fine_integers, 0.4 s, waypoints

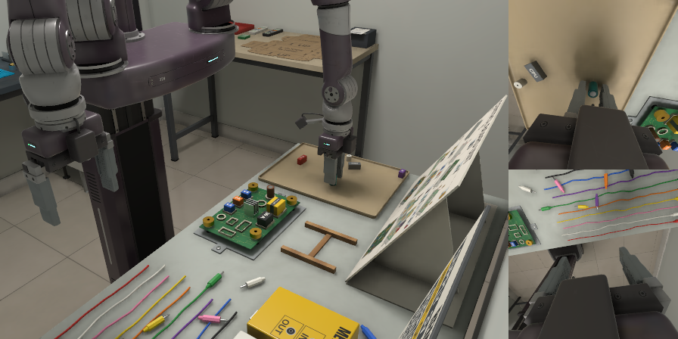R 299 -428 244, 0 1 -100, 0 -100 -1, 94. L 436 166 30, 0 0 -100, 0 -100 0, 28. Base. Camera 833 -740 606, -50 71 -50, 82 57 -2
29877,-42751,24362,-31349,-7,32,9400,43624,16581,2976,-31392,-8,-61,2833,0,0,0

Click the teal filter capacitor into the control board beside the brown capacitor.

29892,-42710,24372,-31420,0,18,9400,43638,16534,3098,-31479,167,17,33,54,-17,-3
